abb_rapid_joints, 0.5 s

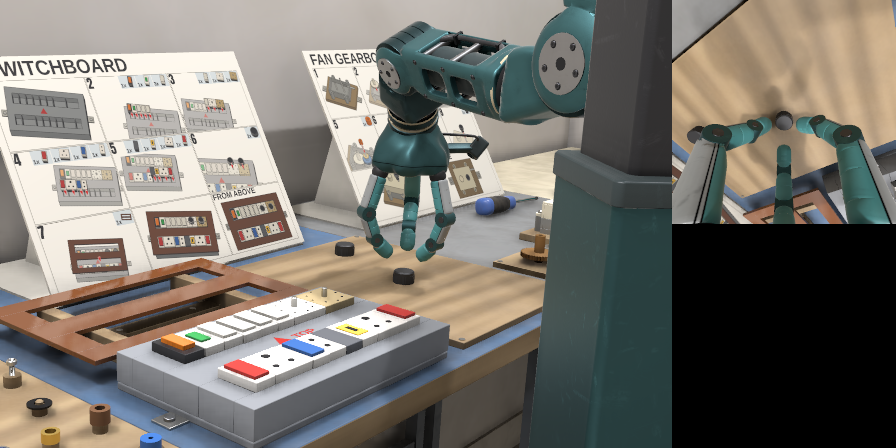R joints -27 1 93 -29 -65 -132, 424 118 48, 0 0 -100, -96 27 0, 34, tips 0 -26 152, 22 13 153, -22 13 152. Torso joints 808. Base. Camera -674 335 340, 97 -11 -23, -11 -99 4
MoveAbsJ [-26.6,1.4,92.8,-28.6,-65.1,-132.4], vmax, fine, tool0;
g_MoveTo 34.4;
Set_thumb [0.0,-25.7,152.3];
Set_index [22.1,12.7,152.6];
Set_middle [-21.9,12.7,152.3];
Set_torso [808.1];
Set_base [0.0,0.0,0.0];

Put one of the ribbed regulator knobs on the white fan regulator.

MoveAbsJ [-26.7,1.9,85.6,-30.4,-59.2,-128.5], vmax, fine, tool0;
g_MoveTo 24.6;
Set_thumb [0.0,-20.7,152.3];
Set_index [17.1,9.7,152.6];
Set_middle [-17.9,10.7,152.3];
Set_base [0.2,-0.1,0.0];
